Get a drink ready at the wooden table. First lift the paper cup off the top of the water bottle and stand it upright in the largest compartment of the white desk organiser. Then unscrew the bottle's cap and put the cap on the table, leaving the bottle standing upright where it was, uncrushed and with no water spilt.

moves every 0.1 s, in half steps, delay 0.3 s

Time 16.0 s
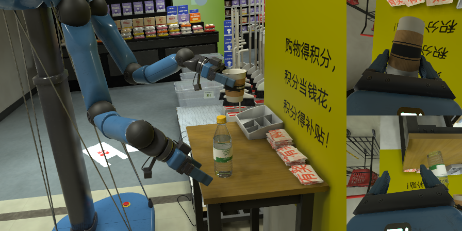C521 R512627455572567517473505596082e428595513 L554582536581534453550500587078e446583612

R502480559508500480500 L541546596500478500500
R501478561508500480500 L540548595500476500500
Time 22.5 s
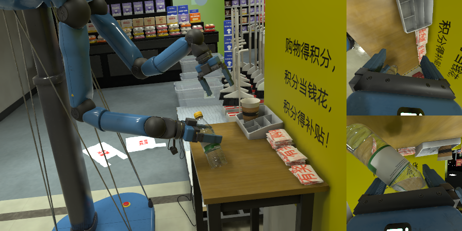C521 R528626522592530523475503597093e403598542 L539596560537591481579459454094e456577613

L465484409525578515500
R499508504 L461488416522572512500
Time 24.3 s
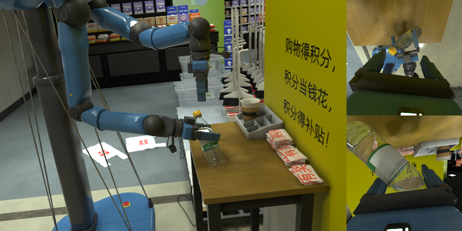C521 R527626524592530523475504597089e401598543 L519589522500600500483500401094e465536581

R507508484
R509510476
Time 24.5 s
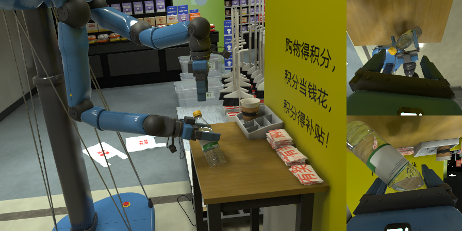C521 R527626524592530523475504597089e401598543 L519589522500600500483500401094e465535581

R512510470504500501509
R514510464501500501509
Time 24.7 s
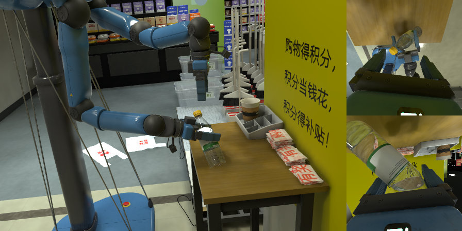C521 R528625523592530524474502597089e401598542 L519588522500600500484500401094e465535581

R516506463
R516504466
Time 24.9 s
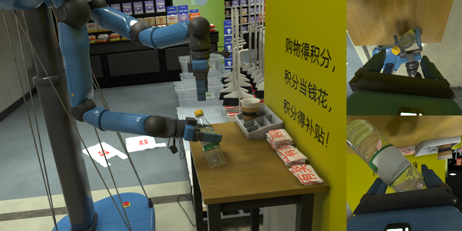C521 R529626520592531524474501597088e403598542 L519589522500600500484500401094e465535581

R509502478500500500500
R501500493500500500497
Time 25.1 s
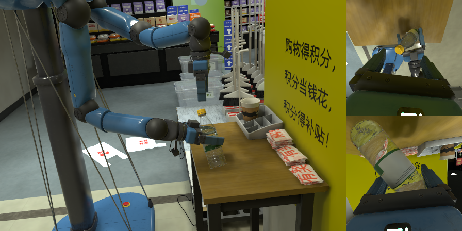C521 R530627516592531524474500597088e406599541 L519589522500600500483500401094e465535581

R500498500500500500496
hold
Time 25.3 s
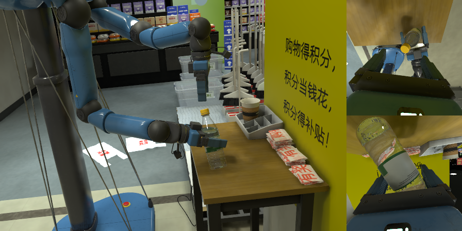C521 R532627513592531524474500597087e409599539 L519589522500600500483500401094e465535581

R500500500500500500497
hold
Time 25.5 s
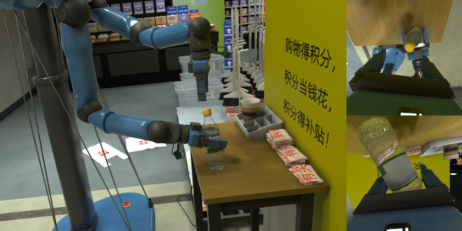C521 R532627512592531525474500597083e410599539 L519589522500600500483500401094e465535581

R500500500500500500497
R500500497
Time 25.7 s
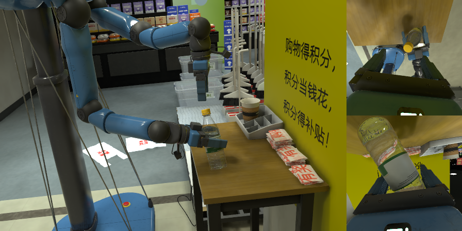C521 R532627513592531525474500597080e410599539 L519589522500600500484500401094e465535581

R503502494
R504502490
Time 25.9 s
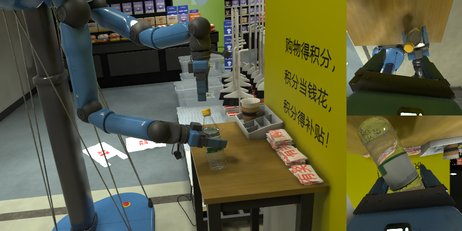C521 R532627512592531525474500597079e410599539 L519589522500600500484500401094e465535581

R507504484500500500497
R508508477500500500496
